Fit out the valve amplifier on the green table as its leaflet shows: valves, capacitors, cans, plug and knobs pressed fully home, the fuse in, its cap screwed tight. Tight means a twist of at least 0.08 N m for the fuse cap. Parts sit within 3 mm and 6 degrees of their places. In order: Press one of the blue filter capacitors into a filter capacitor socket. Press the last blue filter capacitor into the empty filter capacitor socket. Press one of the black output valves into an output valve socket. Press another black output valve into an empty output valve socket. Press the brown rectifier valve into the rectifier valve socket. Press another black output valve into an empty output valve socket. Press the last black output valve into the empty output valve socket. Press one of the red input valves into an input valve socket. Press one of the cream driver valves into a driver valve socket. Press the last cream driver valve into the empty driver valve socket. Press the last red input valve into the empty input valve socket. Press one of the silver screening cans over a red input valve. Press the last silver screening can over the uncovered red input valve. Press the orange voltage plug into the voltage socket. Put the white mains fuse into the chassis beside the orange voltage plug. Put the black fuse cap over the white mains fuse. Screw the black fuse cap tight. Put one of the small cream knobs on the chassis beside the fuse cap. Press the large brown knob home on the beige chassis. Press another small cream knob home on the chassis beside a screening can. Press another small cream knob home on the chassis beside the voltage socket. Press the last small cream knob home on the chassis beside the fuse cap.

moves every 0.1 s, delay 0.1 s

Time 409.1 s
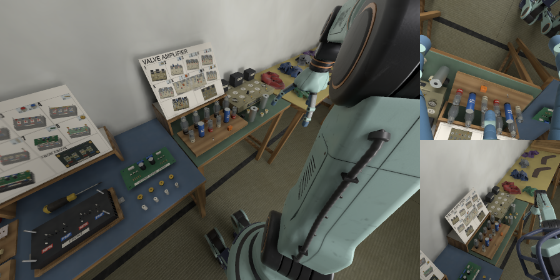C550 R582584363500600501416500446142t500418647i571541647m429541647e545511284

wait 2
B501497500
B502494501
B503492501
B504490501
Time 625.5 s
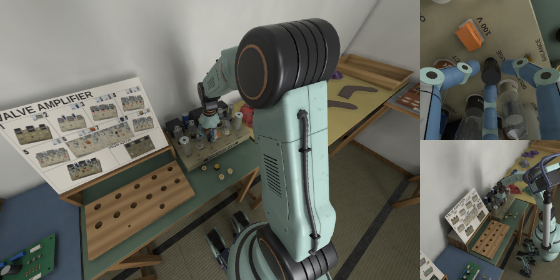C550 R498634370500600501456500410030t500477647i520512647m480512647e525522303

hold
Rt500505500i495497500m505497500
hold
R500500500500501500500t500505500i495497500
R500500500500504500500t500505500m505497500
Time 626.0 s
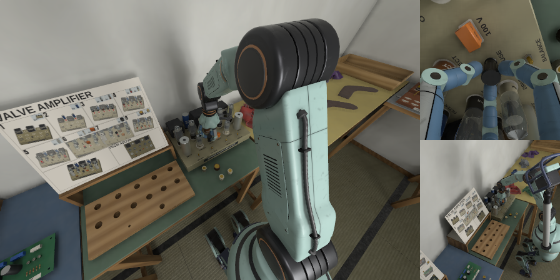C550 R498634370500600500455500411023t500481647i517510647m483510647e525522303

R500500500500519500500t500503500i499500499m500500499
R500500500500535500500t500503498i494497497m505497497
R500501500500543500500t500506497i489494495m509494495
R500500500500545500500t500509495i486493493m512492493
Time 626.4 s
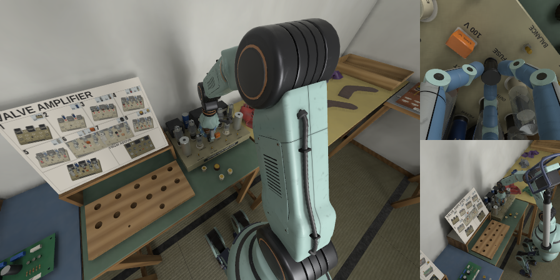C550 R498634370500600500427500432021t500483647i517509647m484510647e525522303

R500500500500545500500m511493494
R500500501500541500500i487494494
R500499501500526500500
R500499500500509500500
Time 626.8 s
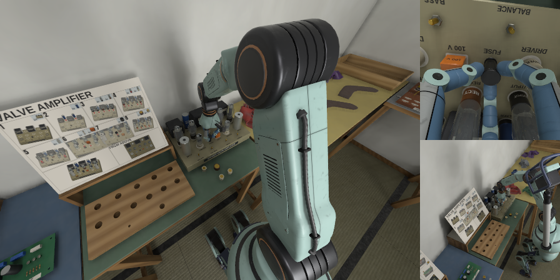C550 R498634370500600500401500487019t500483646i516509647m485509646e525523303

hold
R500500501500500500500
Rt500506497i490496495m508495496
Rt500502499i497498499m503498499
R500499500500496500500t500499500i501501500m499501500
R500499500500481500500t500497500i503502500m497502500
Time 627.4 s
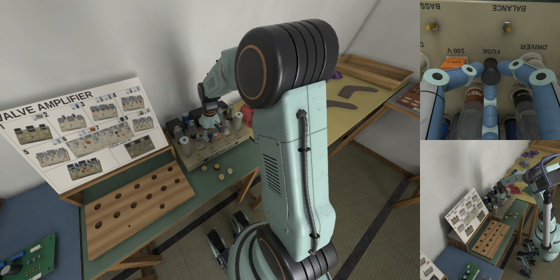C550 R498634370500600500400500491020t500483646i517509647m485509646e525523304

R500500500500465500500t500496500i503502500m496502500
R500500500500457500500
R500500500500455500500t500497500
R500500500500455500500
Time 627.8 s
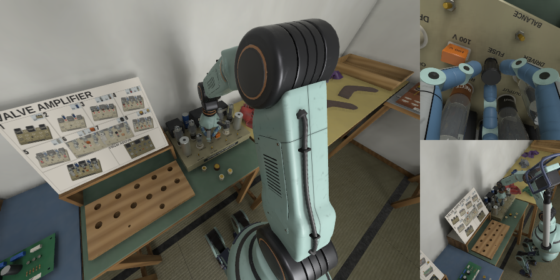C550 R498634370500600500414500449028t500479646i520511647m482511646e525522303

R500500500500458500500
R500500500500474500500m499500500
hold
hold
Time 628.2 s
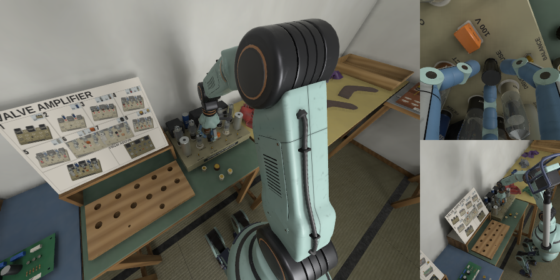C550 R498634370500600500454500411030t500477646i520511647m481511647e525522303

hold
Rt500505500i494497499m504498500
hold
R500500500500501500500m504498500
R500500500500504500500t500505500i499500500m505498500
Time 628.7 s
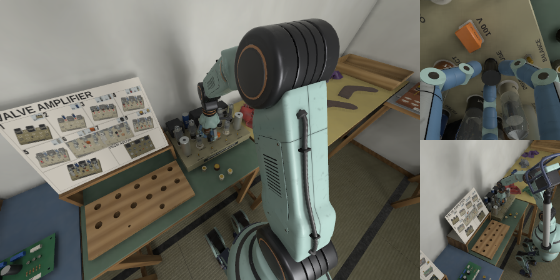C550 R498634370500600500455500411024t500481646i517510647m482510647e525522303

R500500500500519500500t500505500m501500500
R500501500500535500500t500501500i497499499m502499499
R500501500500543500500t500503498i492496497m506496497
R500501500500545500500t500506496i488494494m510493494
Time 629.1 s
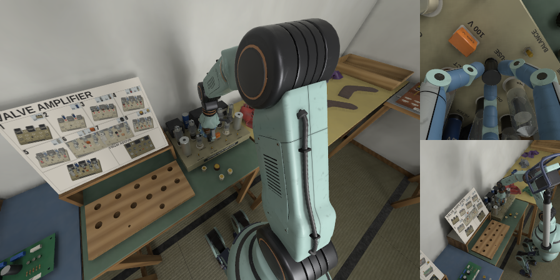C550 R498634370500600500433500426022t500483647i518510647m483510647e525522303

R499500500500545500500t500508496i486493494m512492494
R500500500500542500500
R500500501500526500500i487495494m510494495
R500500501500509500500
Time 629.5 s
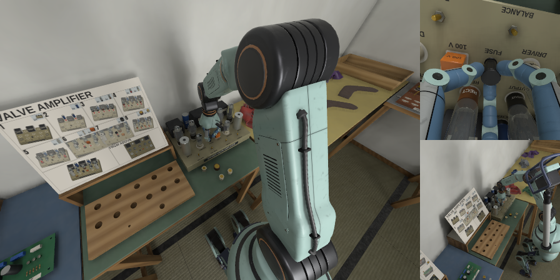C550 R498634370500600500402500483020t500483646i517508647m484509646e525522303

hold
hold
Rt500504498i493498497m505497497
R500500501500496500500t500499500i500499500m501500500
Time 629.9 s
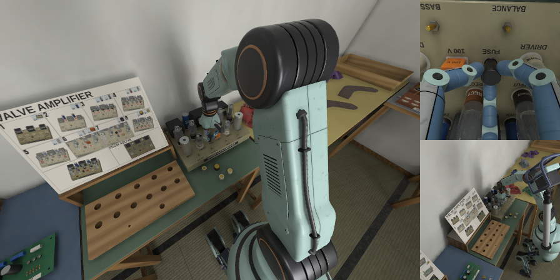C550 R498634370500600500400500491020t500483646i517508647m484509646e525523304

R500500501500481500500t500498500i502501500m498501500
R500500500500464500500t500496500i503502500m496502500
R500500500500456500500t500496500i503502500
R500500500500455500500
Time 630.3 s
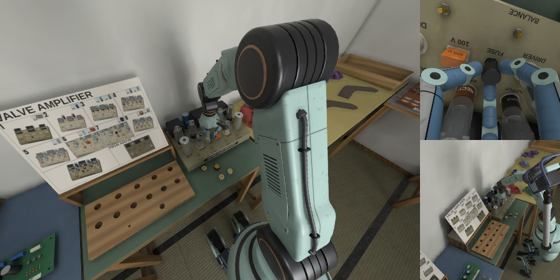C550 R498634370500600500410500456025t500480646i519510647m482510646e525523303

R500500500500455500500t500498500
R500500500500458500500m499501500
R500500500500474500500t500499500i500501499
hold
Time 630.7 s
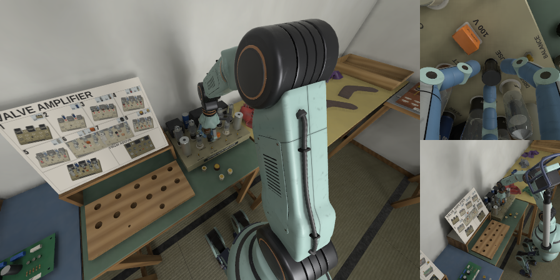C550 R498634370500600500453500412030t500477646i521511647m480511646e525523304

R500500500500499500500
hold
Rt500505500i496498500m504498500
hold
hold
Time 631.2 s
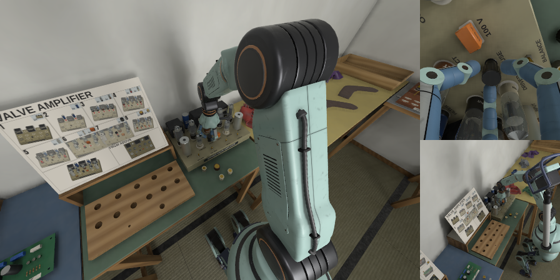C550 R498634370500600500455500410028t500479646i520511646m481511646e525523304

R500500500500501500500t500505500i496498500m504498500
R500500500500504500500t500505500i500500501m499500500
R500500500500519500500t500502500
R500500500500535500500t500502499i495497498m505497498
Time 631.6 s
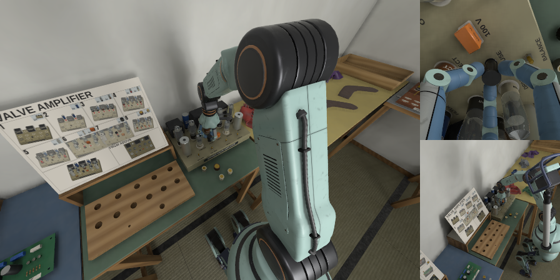C550 R498634370500600500450500413022t500483647i518510647m482510647e525523303

R499500499500543500500t500505497i490495495m509495496
R499500499500545500500t500507496i487495494m511494495
R500500500500544500500t500508496i487496494m510494495
R500500500500542500500
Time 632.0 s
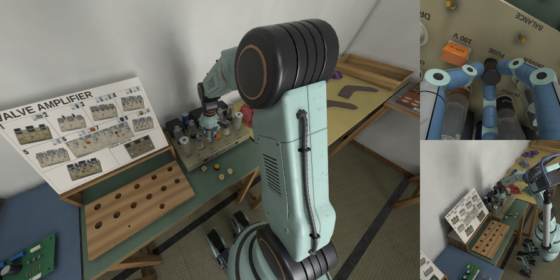C550 R498634370500600500408500460020t500483646i517508647m484509646e525523303

R499500500500526500500
hold
R499499501500501500500
hold
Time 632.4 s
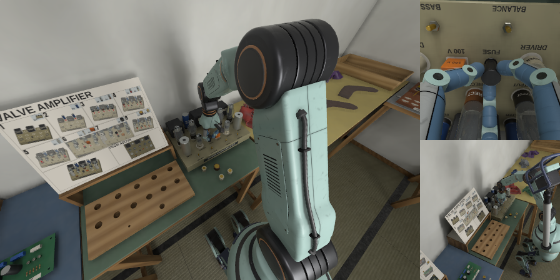C550 R498634370500600500400500491020t500483646i517508646m484508646e525523304

Rt500506497i490497496m507497497
Rt500502499i497499499m502499499
R499500501500496500500t500499500i501501500m499501500
R500500500500480500500t500497500i503502500m497502500
R500500500500464500500t500496500i503502500m496502500
R500500500500456500500
